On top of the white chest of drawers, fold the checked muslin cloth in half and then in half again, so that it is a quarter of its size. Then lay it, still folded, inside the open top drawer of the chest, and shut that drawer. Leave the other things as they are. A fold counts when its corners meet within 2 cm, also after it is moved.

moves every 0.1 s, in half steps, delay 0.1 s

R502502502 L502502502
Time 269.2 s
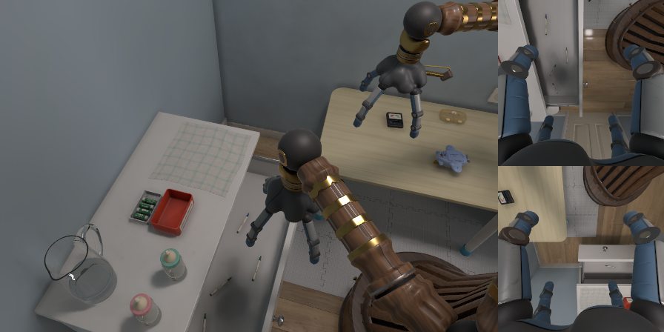C553 R599690446500600500412500452195t500390679i609500679m500609679r391500679e703625468 L523702359500600500588500548195t500610679i610500679m500390679r390500679e579637274

Le515502496
Le529514510
R501504504 Le538520518
Le540520520
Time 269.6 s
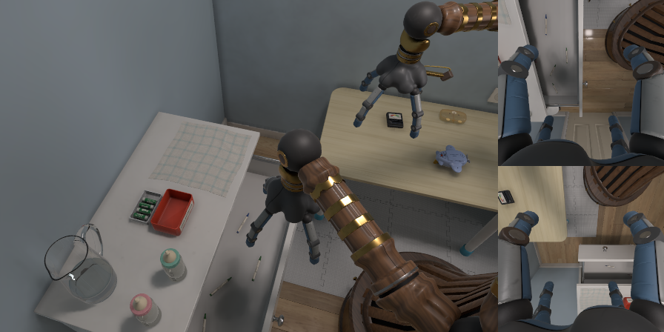C553 R599690445500600500412500452195t500390679i609500679m500609679r391500679e703625468 L523702359500600501588500548195t500610679i610500679m500390679r390500679e582639276

Le537520522
Le537518524
Le535516525
Le533516525
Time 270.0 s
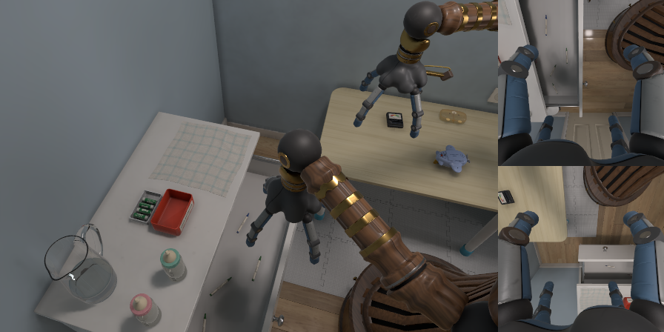C553 R599690446500600500412500452195t500390679i609500679m500609679r391500679e703625468 L523702359500600501588500548195t500610679i610500679m500390679r390500679e590644282

Le530516527
Le528514526
Le528512526
Le526512526
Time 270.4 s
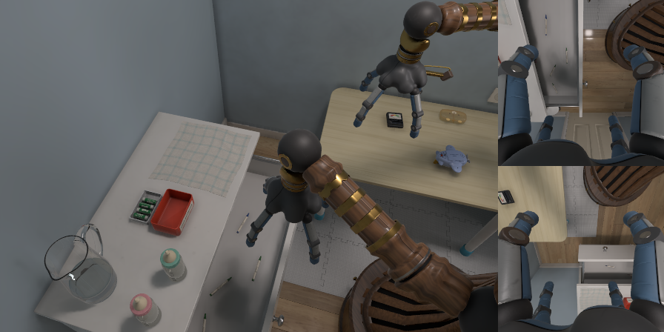C553 R599690446500600500412500452195t500390679i609500679m500609679r391500679e703625468 L523702359500600501588500548195t500610679i610500679m500390679r390500679e597648289

Le524512526
Le523510526
Le523508526
Le520508527
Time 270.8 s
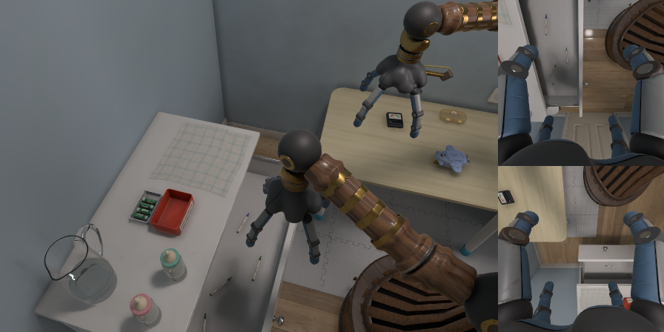C553 R599690446500600500412500452195t500390679i609500679m500609679r391500679e703625468 L523702359500600501588500548195t500610679i610500679m500390679r390500679e602651296

Le519508525
R497500504500498500500t500504500i496500500m500496500r504500500 L499498508t500496500i496500500m500504500r504500500
R485492506504492503500t500509500i491500500m500491500r509500500 L491488519500500502500t500490500i490500500m500510500r510500500
R470484510507484505500t500512500i488500500m500489500r511500500 L483478536499500504500t500488500i488500500m500512500r512500500
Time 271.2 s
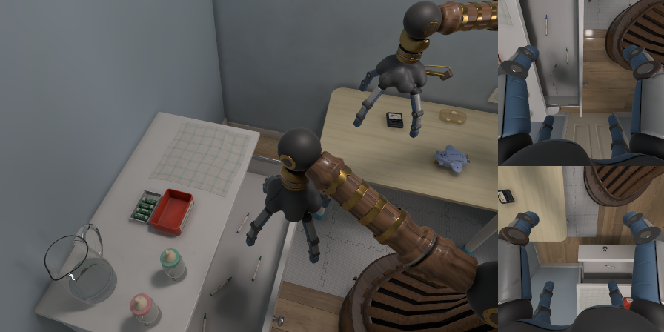C553 R599689446500600500413500451195t500391679i609500679m500609679r391500679e703624468 L523702359500600501588500548195t500609679i609500679m500391679r391500679e606653301

R454472511511478508500t500510500i489500500m500489500r511500500 L472466554501500506500t500490500i489500500m500511500r511500500
R443464516515472508500t500507500i489500500m500489500r511500500 L466458564503500508500t500493500i489500500m500511500r511500500
R441462516515470508500t500505500i489500500m500489500r511500500 L464454567502500510500t500495500i489500500m500511500r511500500
R443462516515470508500t500505500i489500500m500489500r511500500 L464454567501502510500t500495500i489500500m500511500r511500500
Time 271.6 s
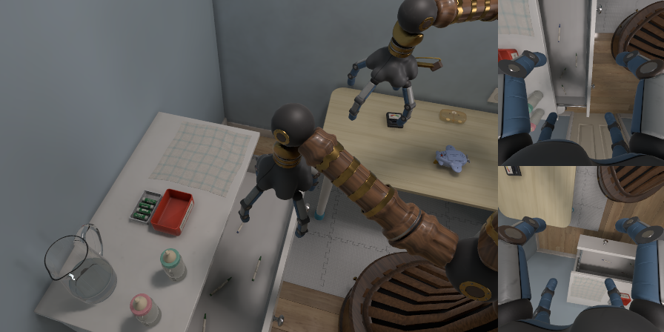C553 R588682448494599510424501435168t500405679i593500679m500593679r407500679e695619472 L515693371495600503588503548167t500594679i593500679m500407679r407500679e602655313

R443462516517468511500t500506500i489500500m500489500r511500500 L464454565501500510500t500494500i489500500m500511500r511500500
R443462516517468511500t500507500i489500500m500489500r511500500 L466454566503500508500t500493500i489500500m500511500r511500500
R443462516515470510500t500508500i489500500m500489500r511500500 L466454566503500508500t500492500i489500500m500511500r511500500
R441462516515470510500t500509500i489500500m500489500r511500500 L464454567501500510500t500491500i488500500m500512500r512500500
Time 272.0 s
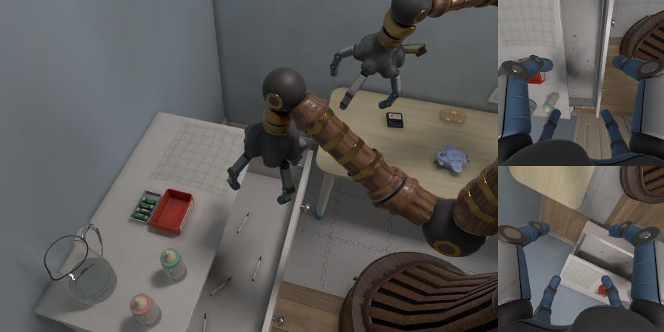C553 R574673451484597519441506419147t500413679i579500679m500580679r420500679e686610477 L507682385488599505587508548147t500587679i579500679m500421679r421500679e598657334

R441462514515470510500t500509500i489500500m500489500r511500500e446454512 L464454567501500510500t500491500i488500500m500512500r512500500
R443462516515470510500t500509500i488500500m500488500r512500500 L464454567502500510500t500491500i488500500m500512500r512500500
R443462516517470511500t500509500i488500500m500488500r512500500 L466454566502502510500t500491500i488500500m500512500r512500500
R443462516517470511500t500509500i488500500m500488500r512500500 L466454566502502510500t500491500i488500500m500512500r512500500e482478580
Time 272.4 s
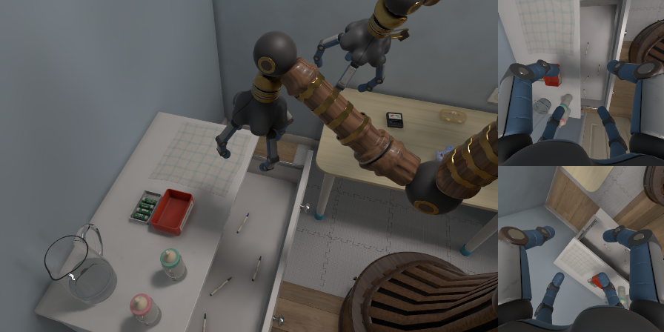C553 R562665454473593524458512410126t500423679i568500679m500568679r432500679e678601481 L499673398482598506587513548125t500577679i567500679m500433679r433500679e594654354

R443462516515470510500t500511500i488500500m500488500r512500500 L464454565502500510500t500489500i488500500m500512500r512500500e480474578
R443462518515470510500t500512500i487500500m500487500r513500500 L464454567502500510500t500488500i488500500m500512500r512500500
R443462518515468510500t500512500i487500500m500487500r513500500 L464454567502500510500t500488500i487500500m500513500r513500500
R443462518515468510500t500512500i487500500m500487500r513500500 L466454568502500510500t500487500i487500500m500513500r513500500
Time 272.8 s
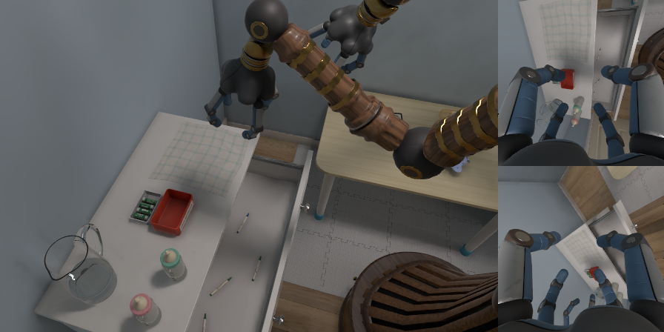C553 R547654457459587528482522404095t500438679i552500679m500552679r448500679e672592483 L490661413475596508586518548094t500562679i551500679m500448679r448500679e590648372

R443462518515470510500t500513500i494500500m500494500r506500500 L464454565502500510500t500487500i494500500m500506500r506500500
R443462516517470511500t500513499i494500499m500494499r506500499 L464454565502500510500t500487500i494500500m500506500r506500500
R443462518517470511500t500513499 L466454566502502510500t500488500
R442462520515470510500t500504499i491500498m500491498r509500498 L466454568503502508500t500496498i490500497m500510497r510500497
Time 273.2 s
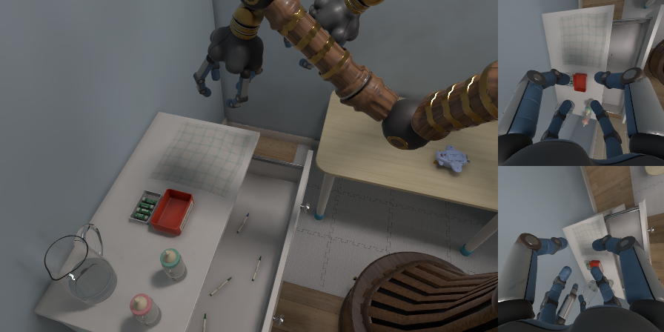C553 R535646460449581527501532405072t500451679i543500679m500543679r457500679e668584485 L482651426469595509585523548071t500548679i543500679m500457679r457500679e585641386

R443462518515470510500i499500500m500499500r501500500 L464454567503500508500t500499500i499500500m500501500r501500500
R443462518515470510500t500503500m500500501r500500501e464458497 L464454567502500510500t500498500i501500500m500499500r499500500
R445464518515468508500t500509497i491500496m500491496r509500496 L466456566504500511500m500497501r497500501
R451468517513472508500t500499500i501500500m500501500r499500500 L469460558505500509500t500497500
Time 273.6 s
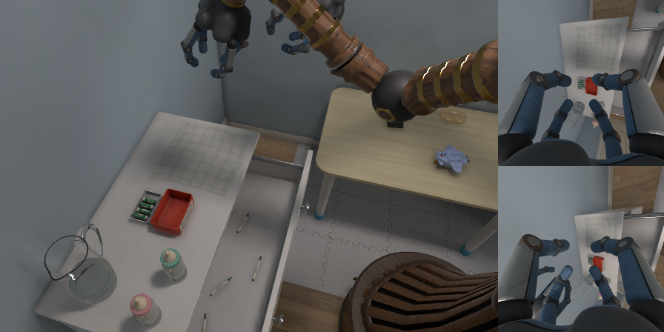C553 R519636463436574523522545414061t500458678i539500678m500539679r461500679e664576486 L473639442463592511583528548061t500542679i539500679m500461679r461500679e580632397

R474482512507486507500t500498501i501500501m500501500r499500500 L485478534501502506500
R495496505t500504499i495500498m500494498r506500498
Rt500501501i503500501m500503501r497500501
Rt500503499i496500499m500496499r504500499
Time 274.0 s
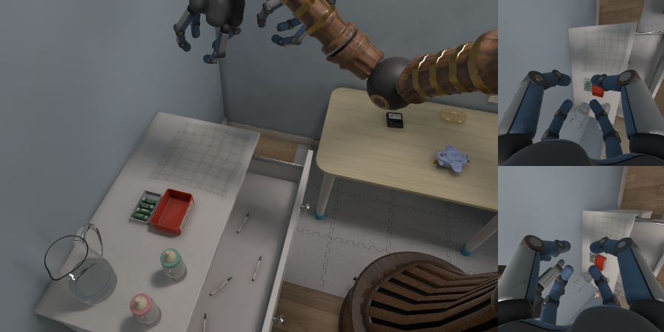C553 R514632464432571520528550418053t500462677i535500677m500534677r466500677e662572486 L469635448460591512583530548060t500540679i540500679m500461679r461500679e577627402

Rt500498501i506500502m500506502r494500502
Rt500499501
R501508508 L499506506
R501510508 L501508508
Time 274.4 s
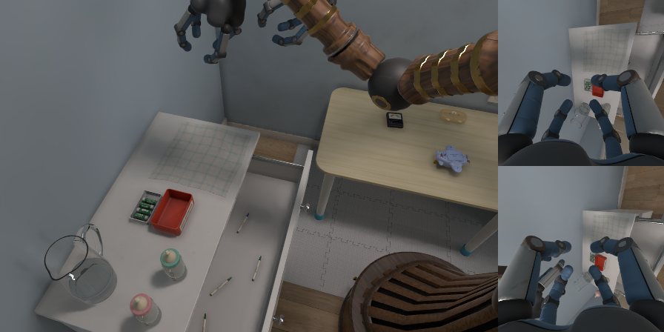C553 R514632464432570520528550418058t500461678i538500678m500538678r462500678e662572487 L469635447459591513583530548060t500540679i540500679m500461679r461500679e578628402

hold
L501504504
R503502505
hold
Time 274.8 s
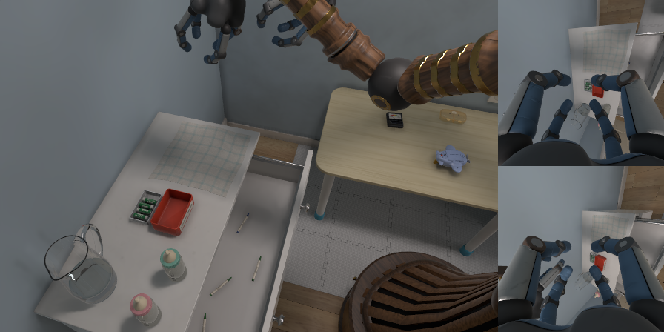C553 R514633465432570520528550418059t500460679i540500678m500539678r461500678e663573486 L469635448459591513583530548060t500540679i540500679m500461679r461500679e578628401

hold
R499506504 L501506504
R499512504e477506491 L501512504e492508499
R502520502e479514491 L501520504e492516499
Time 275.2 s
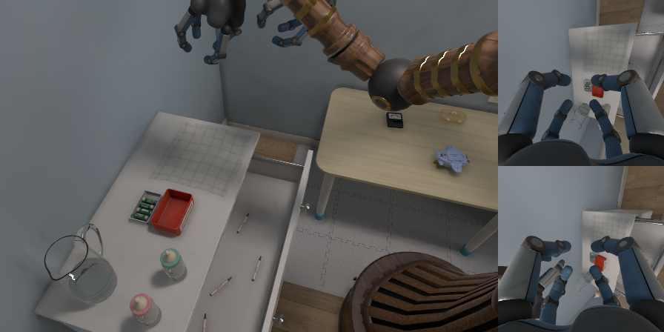C553 R514633465432570520528550418059t500460679i540500678m500539678r461500678e663573486 L469636448459591513583530548060t500540679i540500679m500461679r461500679e578628401

R501526504e479520491 L501524504e492522499
R501530504e479526491 L501530504e490526499
R501536504e479532491 L501536504e490534497
R501542504e479538489 L501542504e490538497
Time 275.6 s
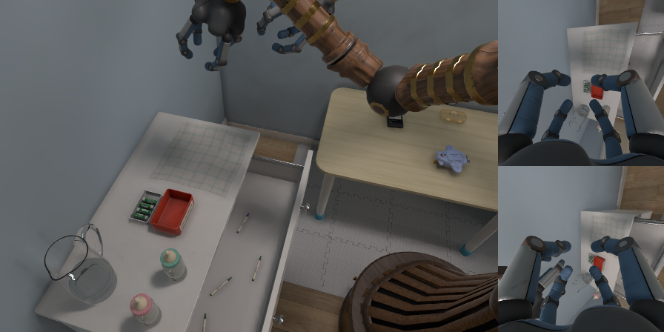C553 R514639465432570520528550418059t500460679i540500678m500539678r461500678e662577487 L469642448460591513583530548060t500540679i540500679m500461679r461500679e578633402

R501548504e479542489 L499548504e493542495
R502554502e479544489 L499554504e493544493
R502550502e479542489 L502550502e493544493
R501546504e479540489 L502544502e493542495
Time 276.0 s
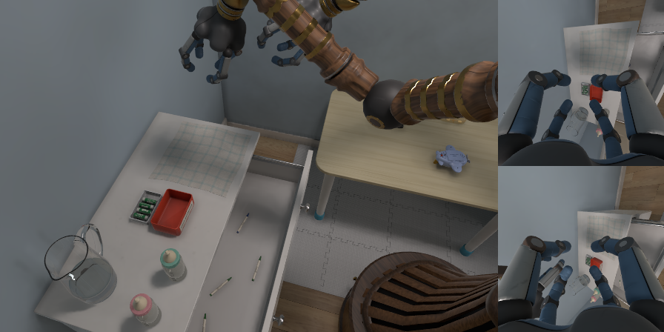C553 R514649465432570520528550418059t500460679i540500678m500539678r461500678e662587486 L469652448459591513582530548060t500540679i540500679m500461679r461500679e578642401

R501544504e481540491 L501540504e490540497
R501542504e481538491 L501542504e490540499
R501542504e479538491 L501542504e492540499
R502544502e479540491 L501544504e492540497
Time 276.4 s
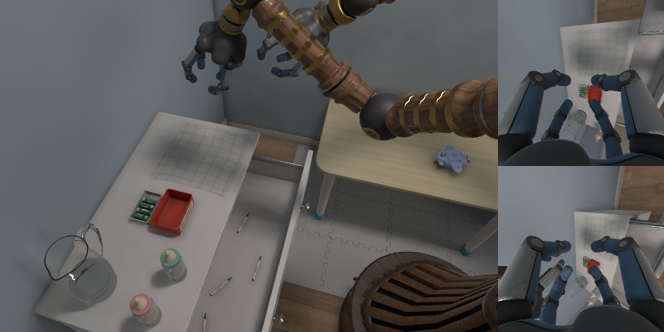C553 R514658465432570520528550418059t500460679i540500678m500539678r461500678e662596486 L469661448459591513583530548060t500540679i540500679m500461679r461500679e578651401

R502546502e481540489 L502544502e492540497
R500542502e481538491 L502542502e490540497
R501542504e481538491 L501542504e490540497
R501542504e481538491 L501542504e490540497
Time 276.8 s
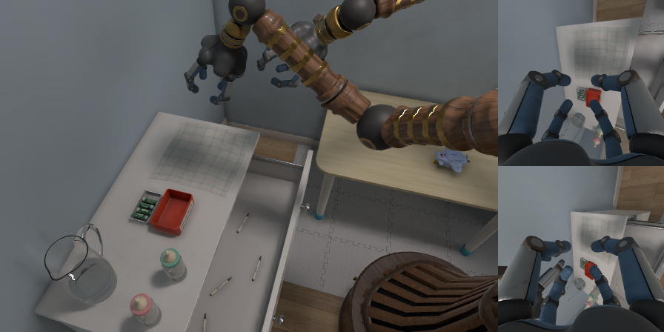C553 R514666465432570520528550418059t500460679i540500678m500539678r461500678e662605486 L469669448460591513583530548060t500540679i540500679m500461679r461500679e578660401

R501542504e481538491 L500542502e492540499
R502544502e481540491 L500544502e492542497
R502544502e481540491 L501544504e492540497
R501542504e481538491 L501542504e492540497
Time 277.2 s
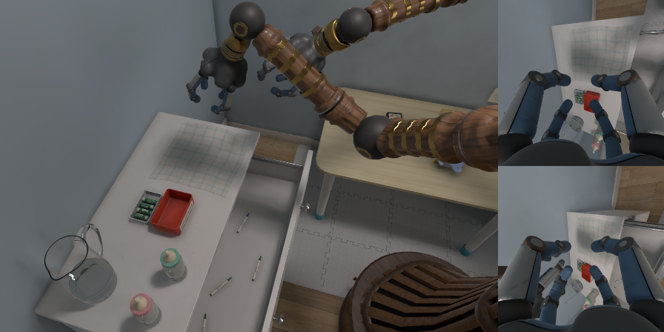C553 R514676465432570520528550418059t500460679i540500678m500539678r461500678e662614486 L469679448459591513583530548060t500540679i540500679m500461679r461500679e578669401

R499544504e481540491 L502544502e492540497
R502546502e481540491 L502544502e492540497
R502544502e481538491 L501542504e492540497
R501540504e483536491 L501540504e490540499
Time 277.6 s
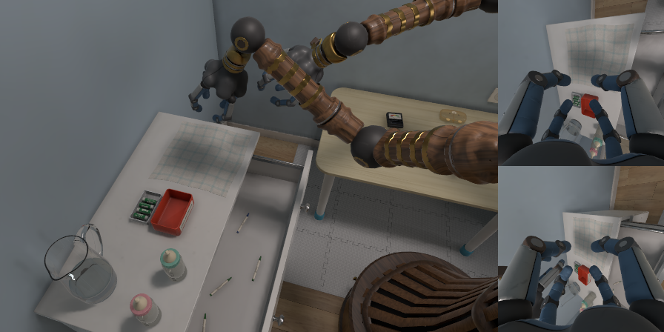C553 R514686465432570520528550418059t500460679i540500678m500539678r461500678e662623486 L469688448459591513583530548060t500540679i540500679m500461679r461500679e578678401

R501544504e481540491 L500544502e492542497
R502544502e483540491 L500544502e492540497
R500542502e483538491 L502542502e492538497
R500540502e481536491 L502540502e492538497
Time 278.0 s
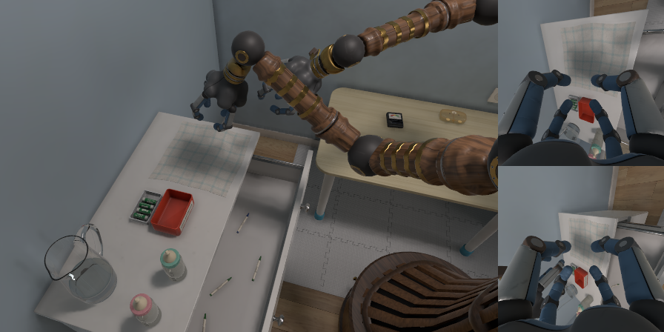C553 R514694465432570520528550418059t500460679i540500678m500539678r461500678e662632486 L469697448459591513583530548060t500540679i540500679m500461679r461500679e578687401

R502544502e483538491 L501542504e492540497
R501542504e483538491 L499542504e492540499
R501542504e483538491 L500542502e492540499
R501544504e483538491 L502544502e492540497
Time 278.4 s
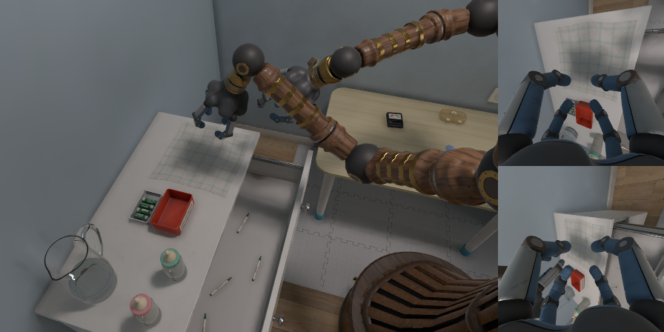C553 R514702465432570520528550418059t500460679i540500678m500539678r461500678e662641486 L469705448459591513582530548060t500540679i540500679m500461679r461500679e578696401

R502544502e483538491 L502544502e492540497
R502542502e483538491 L502542502e492540497
R502540502e483538491 L502540502e492538499
R502542502e483538491 L499542504e492538499
